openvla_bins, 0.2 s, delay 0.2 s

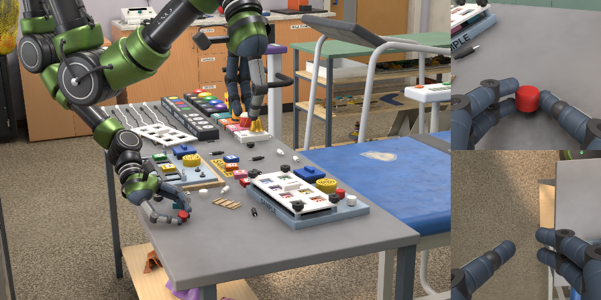R 37 -69 993, 4 95 30, -35 -27 90, 20, tips 0 -19 145, 12 18 147, -12 18 147. L -103 149 1415, 82 51 -24, -52 52 -67, 18, tips 0 20 145, 12 -15 147, -12 -15 147. Base. Camera 1387, -3 -95 -30

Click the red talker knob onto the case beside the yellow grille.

128 128 128 128 128 128 41 128 128 128 128 128 128 128 128 128 128 128 128 128 128 128 6 128 128 128 128 128 128 128 128 128 128 128 128
